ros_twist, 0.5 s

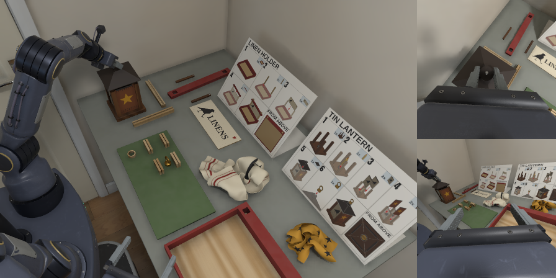R 302 -288 1081, 75 63 -18, 64 -77 -5, 110. L 473 501 1036, 52 33 -79, 52 -85 -1, 31. Base. Camera 278 -626 1860, 31 57 -76, 88 -48 0

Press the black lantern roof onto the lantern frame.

right_twist: {linear: {x: 0.000, y: 0.000, z: 0.000}, angular: {x: 0.00, y: 0.00, z: 0.00}}
right_gripper: {position: 0.110}
left_twist: {linear: {x: -0.001, y: 0.001, z: -0.023}, angular: {x: -0.02, y: 0.00, z: 0.00}}
left_gripper: {position: 0.000}
cmd_vel: {linear: {x: 0.000, y: 0.000}, angular: {z: 0.000}}
